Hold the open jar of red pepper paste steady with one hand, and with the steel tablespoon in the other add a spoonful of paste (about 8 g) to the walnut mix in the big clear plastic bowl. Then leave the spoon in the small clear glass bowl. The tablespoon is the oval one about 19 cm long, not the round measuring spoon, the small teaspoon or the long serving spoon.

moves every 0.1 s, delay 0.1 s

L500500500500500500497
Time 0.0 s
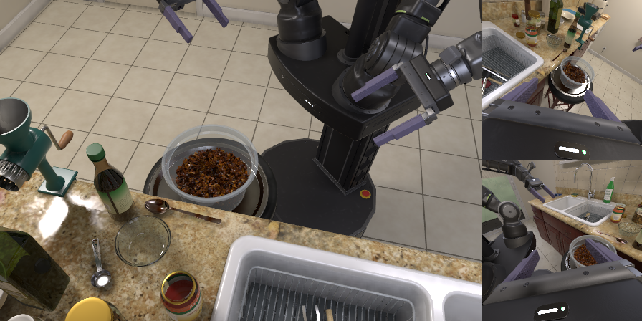C552 R484644462560543433429491430110e496611573 L568646387422561488479492597110e630588478

L497501499
L491504497500501499490
R501499499 L480509493499503498500
L469514490499505498491
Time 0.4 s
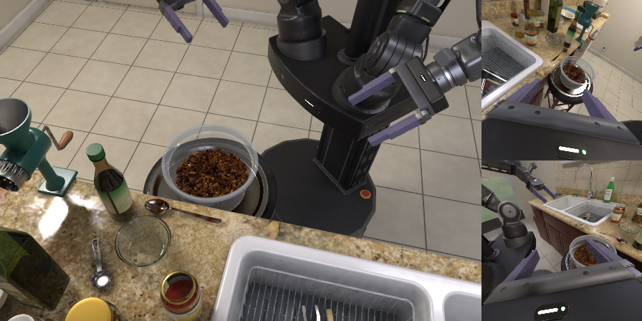C552 R484644462560543433429490430110e496611573 L565647386422562489480492598100e630587476

L460518488499506497500
L455520487499506497490
R500500500 L453520486498506497500
L453520486498506497491
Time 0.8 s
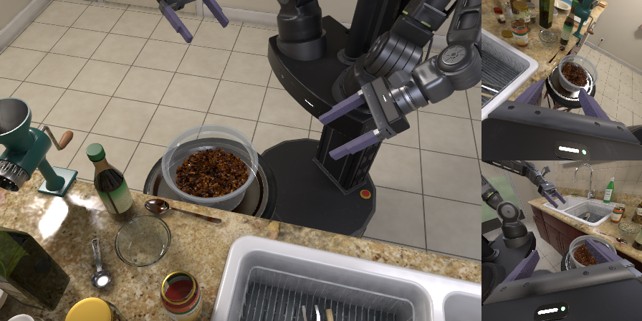C552 R484644462560543433429490431110e496611573 L546655381425566496489494599082e630581459

L453521487498506497500
L454521487498506497490
L453520486498506497500
L453520486498506497490
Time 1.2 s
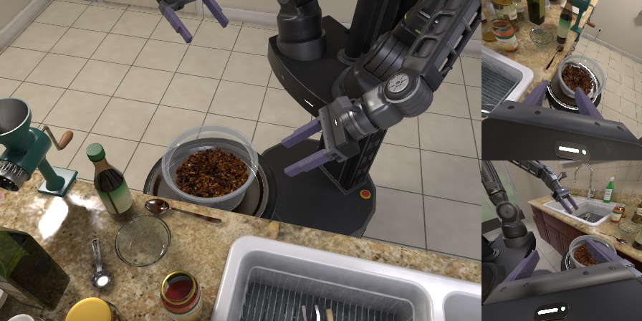C552 R484644462560543433429490431110e496611573 L523666374429571503500496600063e618576429

L453520486498506497500
L454520487498506497491
L454520487498506497500
L454520486498506497491
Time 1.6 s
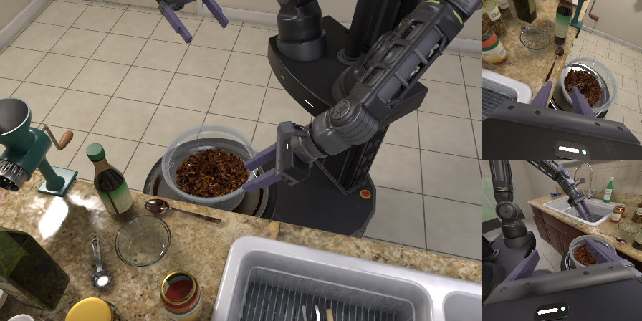C552 R483644462560543433429491431110e496611573 L502675368434575508510498599046e602580409

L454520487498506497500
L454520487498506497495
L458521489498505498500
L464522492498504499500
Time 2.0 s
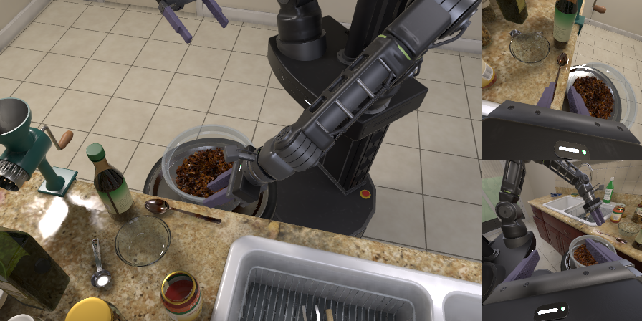C552 R483644462560543433429491431110e496611573 L482685362439578513520499598032e584590396

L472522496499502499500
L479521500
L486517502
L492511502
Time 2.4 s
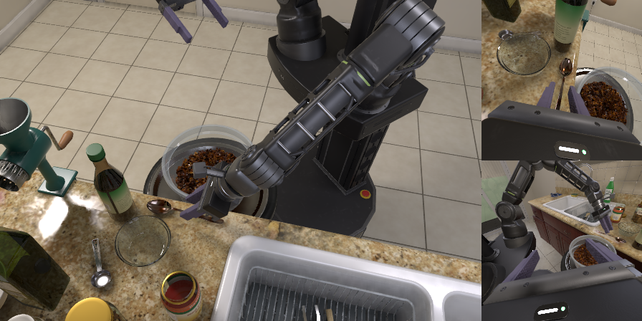C552 R483644462560543433429491431110e496611573 L472694362440579514522499598032e574597391

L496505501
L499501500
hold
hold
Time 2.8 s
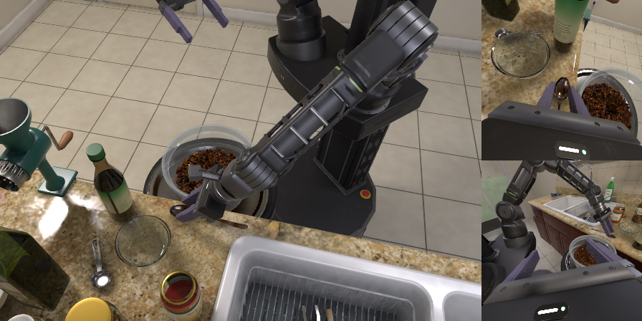C552 R483644462560543433429491430110e496611573 L470696362440579514521499598032e573598391

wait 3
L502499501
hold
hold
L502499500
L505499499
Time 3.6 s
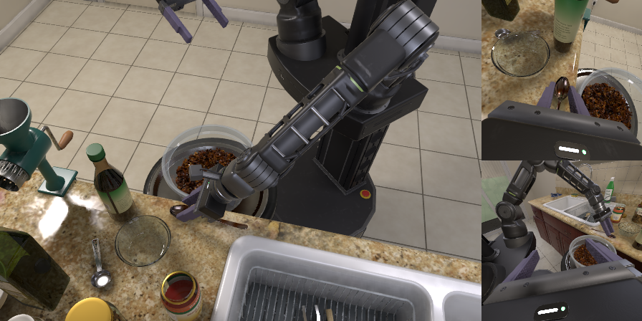C552 R483644462560543433429491430110e496611573 L471696362440579513521500598032e573598391

L510499498
L518499496
L525499494499501500500
L528499494
